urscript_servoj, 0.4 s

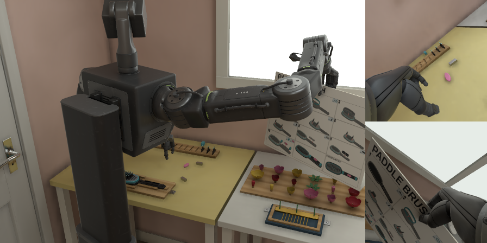R joints 121 71 -106 92 86 -68 23, 558 -402 1283, 0 0 -100, 100 0 0, 0, tips 12 30 105, 16 42 105, 4 41 103, -11 38 102, -23 41 92. L joints -9 20 -12 112 -3 -67 42, 434 229 878, 2 -8 -100, -94 -34 1, 32, tips 12 -6 105, 13 -65 105, 5 -37 62, -9 -34 55, -18 -33 50. Torso joints 871. Base. Camera -708 -958 1758, 66 64 -40, 68 -73 -4
servoj([2.1037, 1.2329, -1.8415, 1.6136, 1.5073, -1.1912, 0.3965]) # right
rq_move(255) # right
set_thumb([0.012, 0.030, 0.105]) # right
set_index([0.016, 0.042, 0.105]) # right
set_middle([0.004, 0.041, 0.103]) # right
set_ring([-0.011, 0.038, 0.102]) # right
set_little([-0.023, 0.041, 0.092]) # right
servoj([-0.1563, 0.3447, -0.2157, 1.9571, -0.0516, -1.1680, 0.7399]) # left
rq_move(155) # left
set_thumb([0.012, -0.006, 0.105]) # left
set_index([0.013, -0.065, 0.105]) # left
set_middle([0.005, -0.037, 0.062]) # left
set_ring([-0.009, -0.034, 0.055]) # left
set_little([-0.018, -0.033, 0.050]) # left
set_torso([0.871])
set_base([0.000, 0.000, 0.0000])

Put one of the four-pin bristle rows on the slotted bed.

servoj([2.1060, 1.2347, -1.8403, 1.6158, 1.5075, -1.1936, 0.3970]) # right
set_thumb([0.012, 0.045, 0.098]) # right
set_index([0.016, 0.032, 0.102]) # right
set_middle([0.004, 0.040, 0.102]) # right
set_ring([-0.010, 0.035, 0.101]) # right
servoj([0.2113, 0.2146, -0.2758, 1.5527, -0.0239, -1.0996, 0.7078]) # left
rq_move(165) # left
set_thumb([0.012, -0.010, 0.105]) # left
set_index([0.013, -0.066, 0.105]) # left
set_ring([-0.008, -0.034, 0.055]) # left
set_little([-0.017, -0.033, 0.050]) # left
set_base([0.000, 0.000, 0.0005])
